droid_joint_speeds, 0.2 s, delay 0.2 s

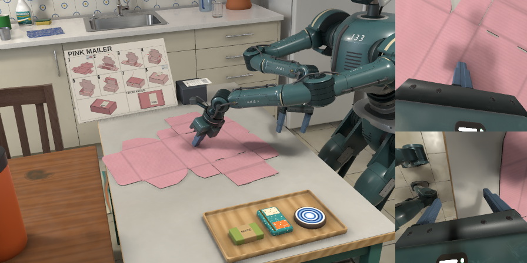R joints 73 13 -91 121 60 -97 8, 321 17 823, 24 2 -97, 96 15 24, 99. L joints 83 6 -99 44 99 -47 -28, 671 -9 819, 35 -40 -85, -87 -48 -13, 0. Torso joints 323. Base. Camera 1000 1309 1515, -22 -87 -43, -96 27 -4

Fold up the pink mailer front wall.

[-0.01, 0.01, -0.01, 0.01, -0.02, 0.01, 0.00, 0.10, 0.06, 0.05, -0.06, -0.01, 0.51, -0.45, 0.18, 1.00, -0.007, 0.000, 0.000, 0.00]
